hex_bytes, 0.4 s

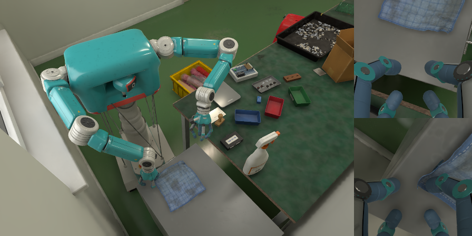R -199 1096 455, -9 99 -11, 50 -5 -87, 42, tips 0 -28 123, 28 0 123, 0 28 123, -28 0 123. L 67 942 620, -11 86 -49, -99 -14 -3, 39, tips 0 26 123, 27 0 123, 0 -27 123, -26 0 123. Camera 1756, -4 79 62, 100 5 0

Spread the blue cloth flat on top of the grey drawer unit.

7D37BA81D800800800A9C800800800800800800800800800800800800800800800800800800AFB800800800800800800800800800800800800
